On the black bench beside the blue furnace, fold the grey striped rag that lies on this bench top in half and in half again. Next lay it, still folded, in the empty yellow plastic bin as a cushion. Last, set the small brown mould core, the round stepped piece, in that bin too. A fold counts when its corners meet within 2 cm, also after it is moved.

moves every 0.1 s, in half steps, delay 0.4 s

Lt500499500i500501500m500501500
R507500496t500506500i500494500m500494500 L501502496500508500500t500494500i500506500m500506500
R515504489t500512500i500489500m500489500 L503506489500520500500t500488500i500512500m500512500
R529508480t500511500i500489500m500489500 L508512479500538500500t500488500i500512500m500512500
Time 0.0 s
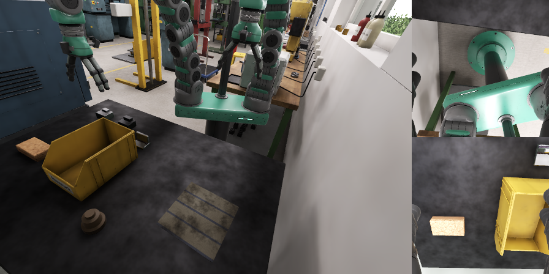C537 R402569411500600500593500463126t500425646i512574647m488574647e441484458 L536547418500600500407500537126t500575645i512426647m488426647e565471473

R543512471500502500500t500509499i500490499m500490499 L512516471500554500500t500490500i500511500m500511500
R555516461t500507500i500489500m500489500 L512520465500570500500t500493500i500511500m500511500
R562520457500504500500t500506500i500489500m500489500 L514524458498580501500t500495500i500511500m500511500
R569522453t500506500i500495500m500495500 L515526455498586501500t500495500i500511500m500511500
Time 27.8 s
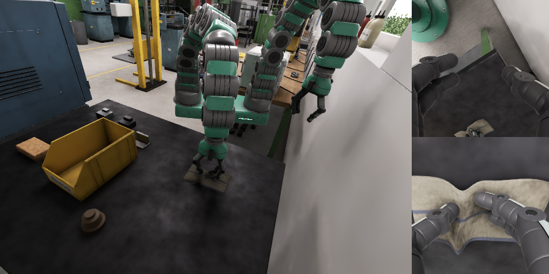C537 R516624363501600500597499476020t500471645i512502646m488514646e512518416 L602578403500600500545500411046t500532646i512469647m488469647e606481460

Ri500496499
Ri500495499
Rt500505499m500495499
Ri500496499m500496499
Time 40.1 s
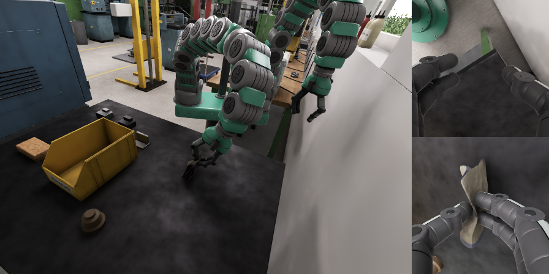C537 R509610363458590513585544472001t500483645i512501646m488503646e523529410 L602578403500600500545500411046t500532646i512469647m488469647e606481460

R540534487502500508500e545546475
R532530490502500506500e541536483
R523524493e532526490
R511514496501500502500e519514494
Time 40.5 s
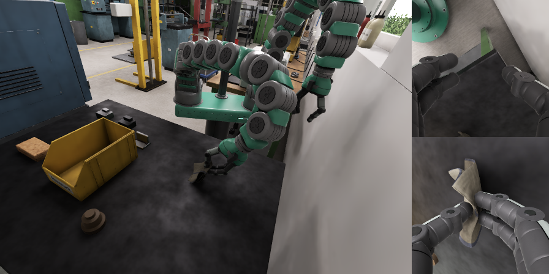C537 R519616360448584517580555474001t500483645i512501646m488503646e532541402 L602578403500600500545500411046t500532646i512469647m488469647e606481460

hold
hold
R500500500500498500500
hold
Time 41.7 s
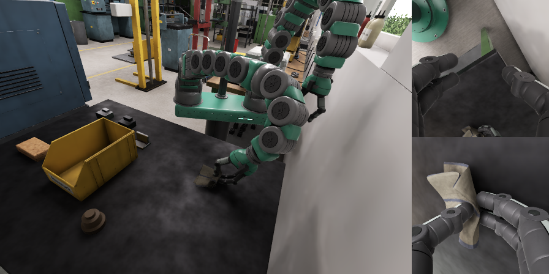C537 R525621358451586516581552474007t500484644i512508646m488509646e537539401 L602578403500600500545500411046t500532646i512469647m488469647e606481460

hold
R502502499497500490500
R504502499494500481500
R506502498490500476500
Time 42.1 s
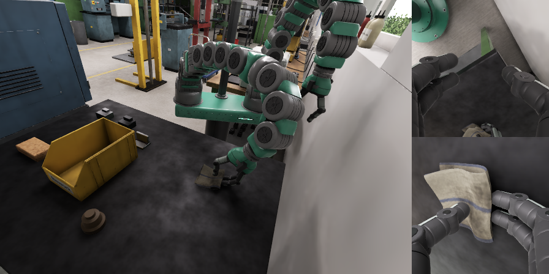C537 R525621358455588515584548473022t500480645i512519647m488519647e536537402 L602578403500600500545500411046t500532646i512469647m488469647e606481460

R504504499490500474500
R502506499492500475500
R500508500493500479500
R502502499496500487500
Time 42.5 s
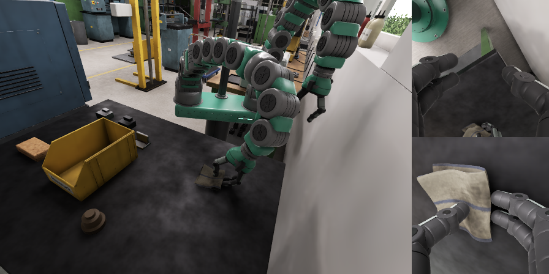C537 R526622357465593511588537471022t500480645i512519647m488519647e532531404 L602578403500600500545500411046t500532646i512469647m488469647e606481460

hold
hold
Rt500502500i500497500m500497500
Rt500504500i500495500m500495500
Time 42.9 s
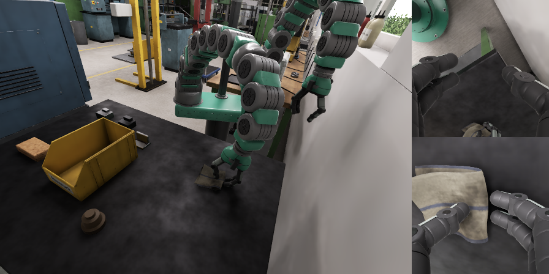C537 R527623357479597507593522470022t500480645i512519647m488519647e526526406 L602578403500600500545500411046t500532646i512469647m488469647e606481460

Rt500504500i500494500m500495500
Rt500504500i500494500m500494500
Rt500504501i500494500m500494500
Rt500504501i500494500m500494500
Rt500505500i500494500m500494500
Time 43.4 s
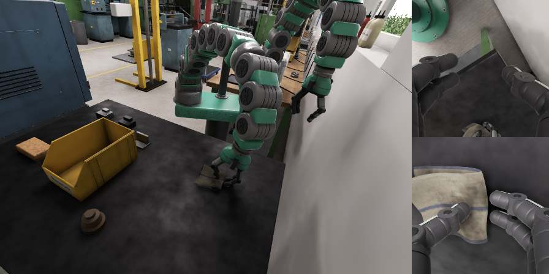C537 R527623357479598507593522470016t500482645i512516647m488516647e526526406 L602578403500600500545500411046t500532646i512469647m488469647e606481460

Rt500506500i500494500m500494500
Rt500507499i500493499m500494499
Rt500502499i500493499m500493499
Rt500504498i500496498m500496498
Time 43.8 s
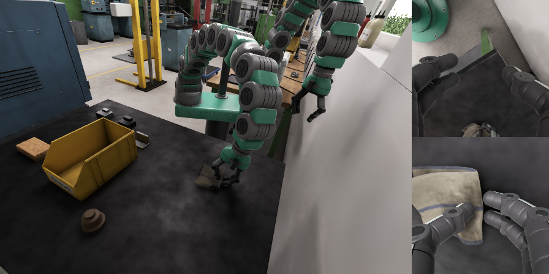C537 R527623357479598507593522470006t500486646i512510647m488510647e526526406 L602578403500600500545500411046t500532646i512469647m488469647e606481460

Rt500508496i500494497m500494497
Rt500512495i500493496m500492496
Rt500514495i500491496m500491496
Rt500513495
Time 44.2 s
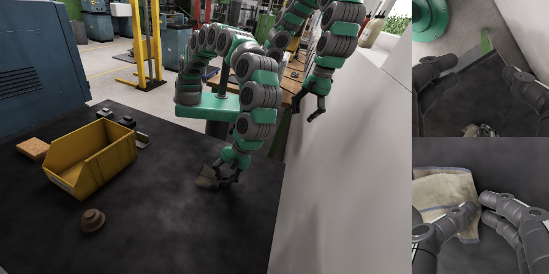C537 R527623357479598507593522470002t500487647i512506648m488506648e526526406 L602578403500600500545500411046t500532646i512469647m488469647e606481460

hold
hold
hold
R498502501
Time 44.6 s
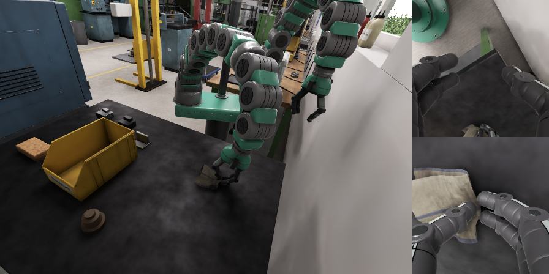C537 R527623357479598507593522470000t500488646i512505647m488506647e526526406 L602578403500600500545500411046t500532646i512469647m488469647e606481460

R492492502
R487478504
R481464506
R477452507
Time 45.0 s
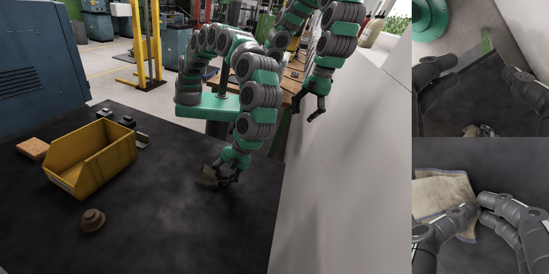C537 R527623357479597507593522470000t500488646i512505647m488505647e526526406 L602578403500600500545500411046t500532646i512469647m488469647e606481460

R475446508
R473444509
R468442510500504500500
R463444510497508499500
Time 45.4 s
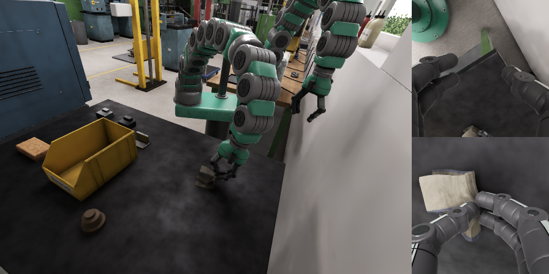C537 R523616359479598507593522470000t500490646i512503646m488504646e523520409 L602578403500600500545500411046t500532646i512469647m488469647e606481460

R454446508497516499500
R444446508497522499500
R432446509496532499500
R421450510495538497500
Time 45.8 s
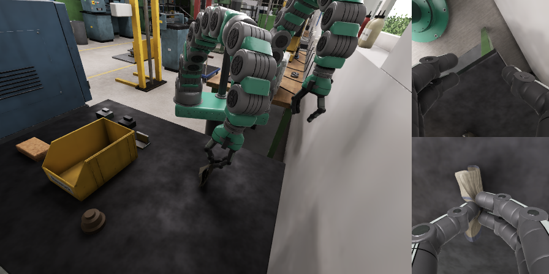C537 R517604361480598506592521467000t500490646i512503646m488504646e517512414 L602578403500600500545500411046t500532646i512469647m488469647e606481460

R420452511495542497500
R419452509495544497500
R419450509495544497500
R416452508495542497500
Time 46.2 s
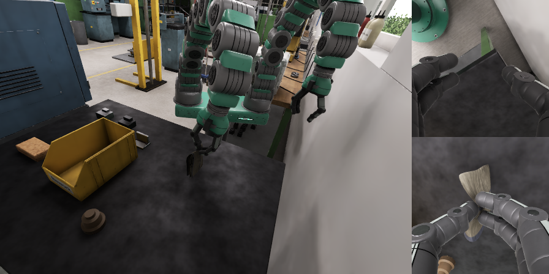C537 R503592363483598507583518447000t500490646i512503646m488504646e506504417 L602578403500600500545500411046t500532646i512469647m488469647e606481460

R417452510497542497500
R418454512497544497500
R415458510497546499500
R415462509497546499500
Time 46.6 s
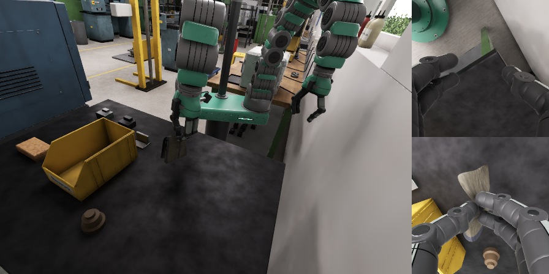C537 R485582364488599507562513423000t500490646i512503646m488504646e492497421 L602578403500600500545500411046t500532646i512469647m488469647e606481460

R409470510499548498500
R405480512499548498500
R407492511499548498500
R407496511499550496500
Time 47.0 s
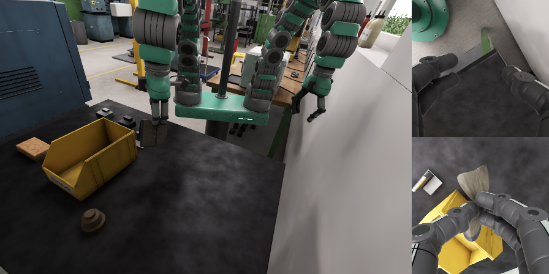C537 R467572367493599508533510406000t500490646i512503646m488504646e478494423 L602578403500600500545500411046t500532646i512469647m488469647e606481460

R405500512501552497500
R405500512501550497500
R407502511502548499500
R413502511502546499500
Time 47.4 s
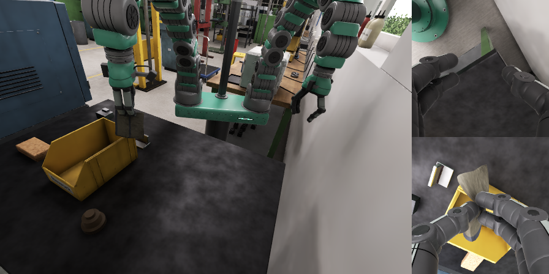C537 R447570369499600509497509400000t500490646i512503646m488504646e463495423 L602578403500600500545500411046t500532646i512469647m488469647e606481460

R435502508504534499500
R458498505502522499500
R482502502
R494502502
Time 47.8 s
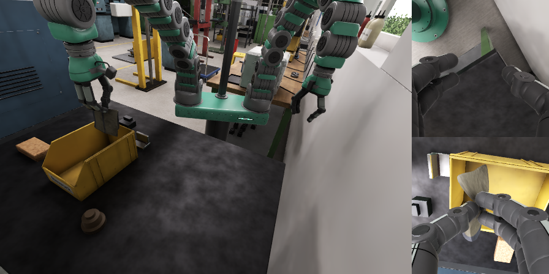C537 R427570372504599510462511408000t500490646i512503646m488504646e449499422 L602578403500600500545500411046t500532646i512469647m488469647e606481460

hold
hold
hold
hold
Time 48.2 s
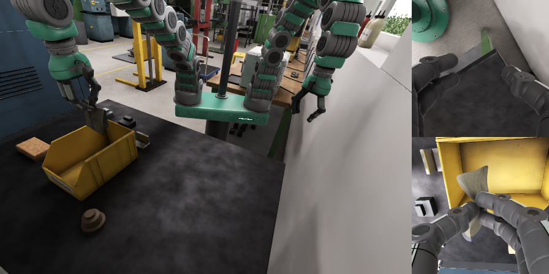C537 R422570372506599510453512412000t500490646i512503646m488504646e445502421 L602578403500600500545500411046t500532646i512469647m488469647e606481460

hold
hold
hold
R501516502
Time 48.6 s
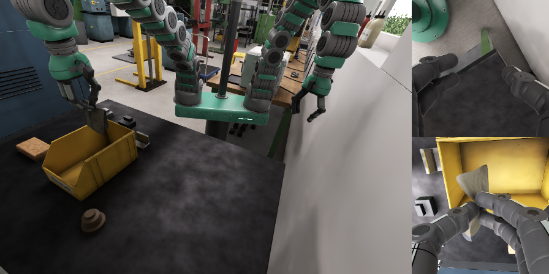C537 R422570372506599511454512412000t500490646i512503646m488504646e445501421 L602578403500600500545500411046t500532646i512469647m488469647e606481460

R501534502502502499500
R504554505504502499500
R504570505503500497500
R504576507505500496500
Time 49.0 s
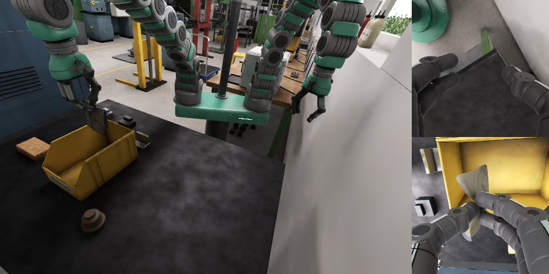C537 R422571372506599511454512412000t500490646i512503646m488504646e445501421 L602578403500600500545500411046t500532646i512469647m488469647e606481460

R505576509505500496500
R507570515504500499500
R511566522504500499500
R513558521501500497500
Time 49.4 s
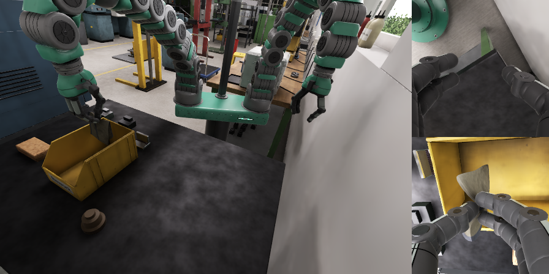C537 R423585374508599514453516413000t500490646i512503646m488504646e443506420 L602578403500600500545500411046t500532646i512469647m488469647e606481460

R511552520501500497500
R494540496501500497500
R479530475501500496500
R473526462499500496500
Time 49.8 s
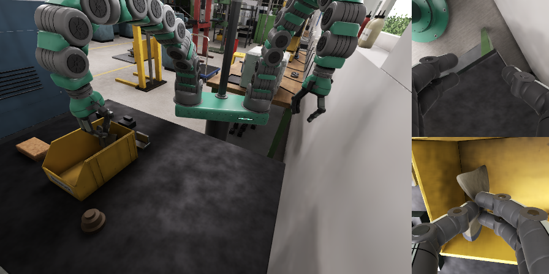C537 R425600378509598517454520414000t500490646i512503646m488504646e442510420 L602578403500600500545500411046t500532646i512469647m488469647e606481460

R472524459499500496500
R475524460498500494500
R473528462500500494500
R476528466501500496500
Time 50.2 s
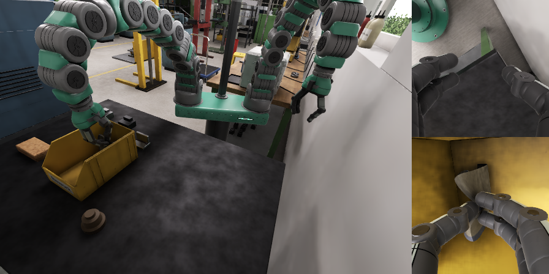C537 R422607374512598518454521414000t500490646i512503646m488504646e438517415 L602578403500600500545500411046t500532646i512469647m488469647e606481460

R477532467499500498500
R482532470499500498500
R483536472e479544475
R488530476
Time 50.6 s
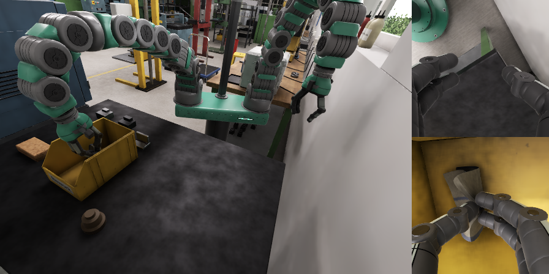C537 R416613366516597518455524414000t500490646i512503646m488504646e435529406 L602578403500600500545500411046t500532646i512469647m488469647e606481460

R491528484
R495516491 L500500500
R497504497
hold
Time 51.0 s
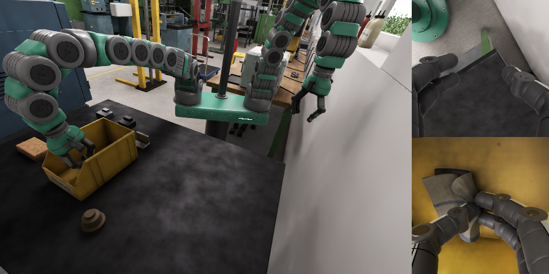C537 R413619360517597518455524414000t500490646i512503646m488504646e431539401 L602578403500600500545500411046t500532646i512469647m488469647e606481460

hold
hold
R501500502t500509496i500495498m500495498
Rt500503498i500501499m500501499
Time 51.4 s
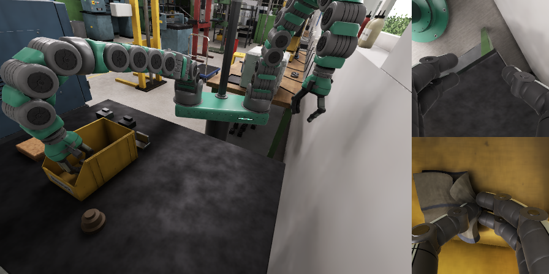C537 R412621358517597518455524414000t500490646i512504646m488504646e431542399 L602578403500600500545500411046t500532646i512469647m488469647e606481460

Rt500497499i500508500m500508500
Rt500494499i500511500m500510500
R500500500t500493500i500510500m500510500
Rt500496501m500506501
Ri500502500m500502500
hold
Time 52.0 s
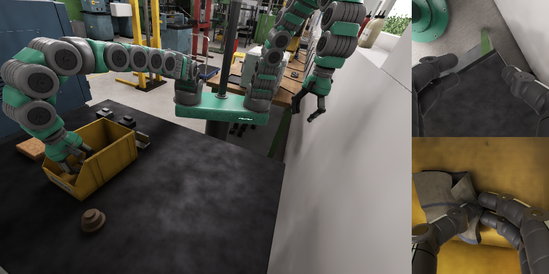C537 R412621359517597518455524414005t500488645i512510646m488510646e431542399 L602578403500600500545500411046t500532646i512469647m488469647e606481460

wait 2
R499488498498502501500
R497478499494502502500
R501474504489500506500
R506478513484500509500
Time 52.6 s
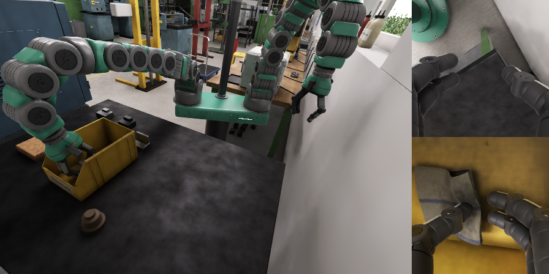C537 R412621358517597518455524414014t500484646i512515646m488515646e431542399 L602578403500600500545500411046t500532646i512469647m488469647e606481460

R511488522484500509500
R512494525485500507500
R509498516
R506500506496500501500
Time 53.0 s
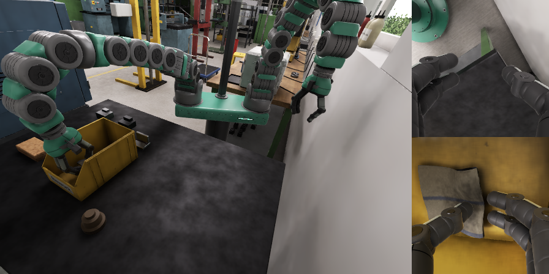C537 R412617359514598512454518413014t500484646i512515646m488515646e432532405 L602578403500600500545500411046t500532646i512469647m488469647e606481460

hold
R500500500500500500500
hold
hold
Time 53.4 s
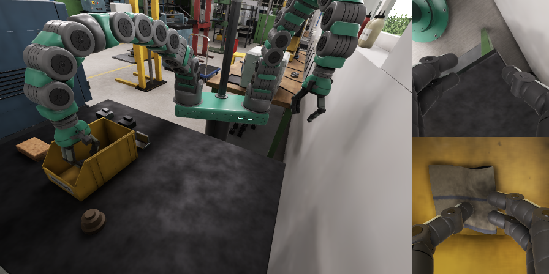C537 R414616362510599504453508412014t500484646i512515646m488515646e434524413 L602578403500600500545500411046t500532646i512469647m488469647e606481460

R497508497
R493516492498500501500
R491520490496500501500
R490520489497500503500
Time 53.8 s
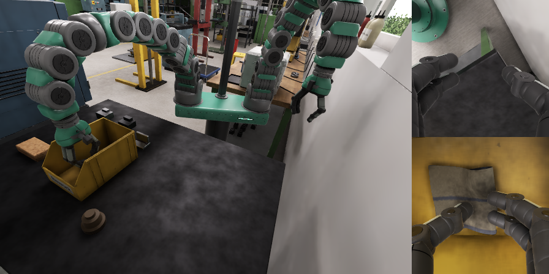C537 R414616362510599503453508412014t500484646i512515646m488515646e434524413 L602578403500600500545500411046t500532646i512469647m488469647e606481460

R491520490497500503500
R493518492496500501500
R494510496
hold
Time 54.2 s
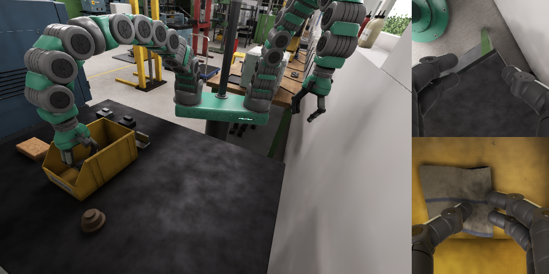C537 R413619361509600502453506412014t500484646i512515646m488515646e433526411 L602578403500600500545500411046t500532646i512469647m488469647e606481460

R499502498
hold
Rt500500499
R500496500
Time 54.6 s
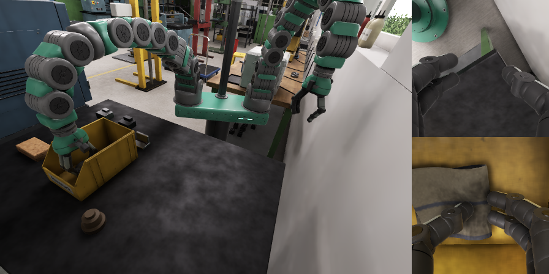C537 R411622359509600500453504412014t500484646i512515646m488515646e432528411 L602578403500600500545500411046t500532646i512469647m488469647e606481460

R500484500
R503466501499500503500
R503444503t500502500i500499500m500499500
R506426506501500504500t500505499i500496499m500497499
R508414512502500506500t500501500i500499500m500499500
R511412513501500508500t500498501i500501501m500501501
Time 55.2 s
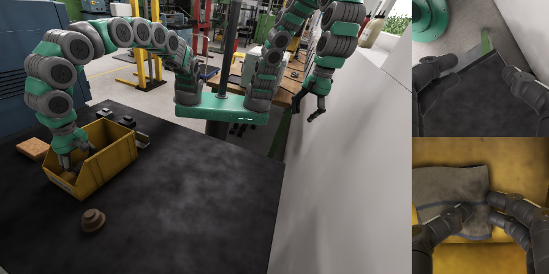C537 R411620359508600500453504412014t500484645i512515646m488515646e433526412 L602578403500600500545500411046t500532646i512469647m488469647e606481460

R511416513501502508500t500497501i500502501
R512430511500500506500
R507454508
R503478503501500502500
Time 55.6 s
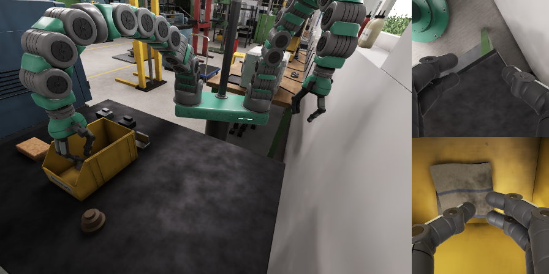C537 R413604361504600500453502412010t500486645i512513646m488514646e437515416 L602578403500600500545500411046t500532646i512469647m488469647e606481460

R500492500
hold
hold
hold
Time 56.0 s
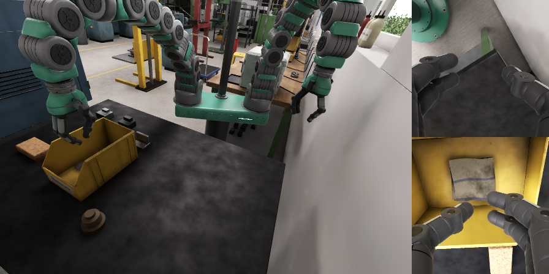C537 R415591363500600499453500412014t500484645i512515647m488515647e441508419 L602578403500600500545500411046t500532646i512469647m488469647e606481460

R501488497t500495500i500506500m500505500
R505476488498500501500t500489500i500511500m500511500
R521476460492500502500t500484500i500516500m500516500
R537488431488500502500t500482500i500518500m500518500
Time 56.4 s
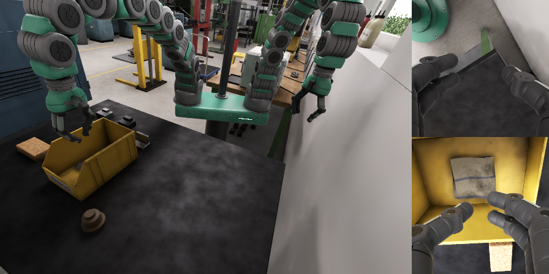C537 R415590363500600500453500412014t500484645i512515647m488515647e441508419 L602578403500600500545500411046t500532646i512469647m488469647e606481460

R547494409484500503500t500485500i500515500m500515500
R550496400481500506500t500491500
R555500396479500507500
R552502395478500505500
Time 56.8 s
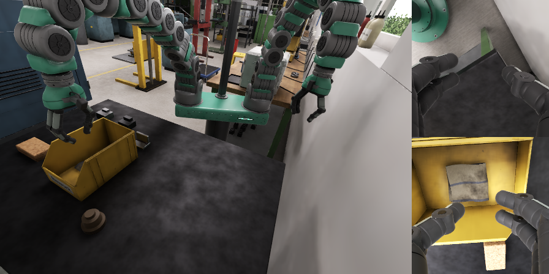C537 R419586355499600495453495412043t500469646i512529647m488529647e445509416 L602578403500600500545500411046t500532646i512469647m488469647e606481460

R551510396478500505500
R549524403482500504500
R536552428492500502500
R519574460502500499500
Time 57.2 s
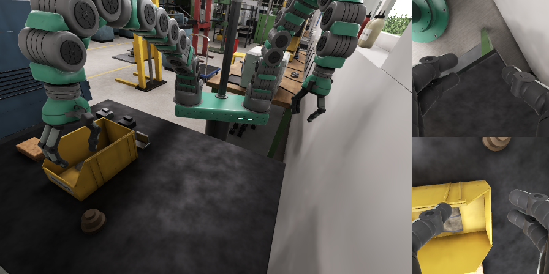C537 R430586333495598482453481414061t500460646i512538647m488538647e453516405 L602578403500600500545500411046t500532646i512469647m488469647e606481460

R507566483506500498500
R503542495504500499500
R501520497502500499500
R500508500
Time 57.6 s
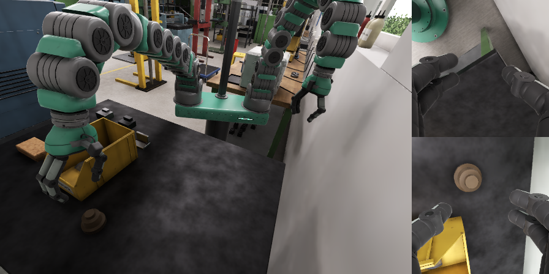C537 R437596317494597476453476415061t500460646i512539647m488539647e458529395 L602578403500600500545500411046t500532646i512469647m488469647e606481460

hold
hold
R500512500504500499500e505520490
R501524497506500498500
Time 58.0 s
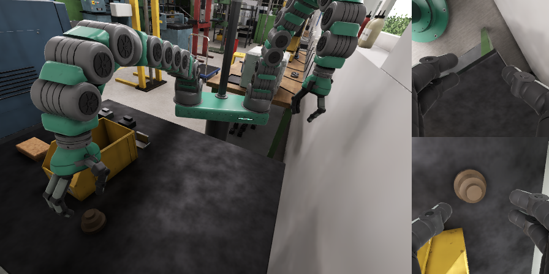C537 R438601316495598479453479414061t500460646i512539647m488539647e458533392 L602578403500600500545500411046t500532646i512469647m488469647e606481460

R501540496508500498500
R499548498508500498500
R500556500
R499552498
